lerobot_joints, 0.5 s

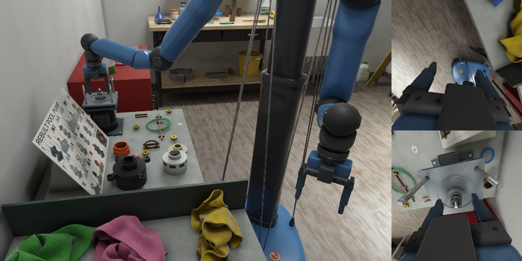R joints 76 31 73 -5 -102 -117, 198 -747 196, -7 -6 -100, 65 -76 0, 70. L joints 8 -5 121 0 -110 -9, 409 264 193, 12 2 -99, 0 -100 -2, 94. Torso joints 768. Base. Camera 1057 275 724, -74 -44 -50, -51 86 1
{"right_j1.pos": 75.6, "right_j2.pos": 31.0, "right_j3.pos": 72.7, "right_j4.pos": -4.8, "right_j5.pos": -101.5, "right_j6.pos": -117.3, "right_grip.pos": 74, "left_j1.pos": 8.4, "left_j2.pos": -5.0, "left_j3.pos": 121.3, "left_j4.pos": -0.2, "left_j5.pos": -109.6, "left_j6.pos": -8.5, "left_grip.pos": 100, "t1.pos": 767.7, "forward.pos": 0.0, "left.pos": 0.0, "turn_left.pos": 0.0}

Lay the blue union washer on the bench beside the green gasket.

{"right_j1.pos": 75.7, "right_j2.pos": 30.4, "right_j3.pos": 77.9, "right_j4.pos": -4.7, "right_j5.pos": -104.4, "right_j6.pos": -117.7, "right_grip.pos": 74, "left_j1.pos": 8.5, "left_j2.pos": -5.1, "left_j3.pos": 121.3, "left_j4.pos": -0.1, "left_j5.pos": -109.5, "left_j6.pos": -8.6, "left_grip.pos": 100, "t1.pos": 767.8, "forward.pos": -0.2, "left.pos": 0.1, "turn_left.pos": 0.0}
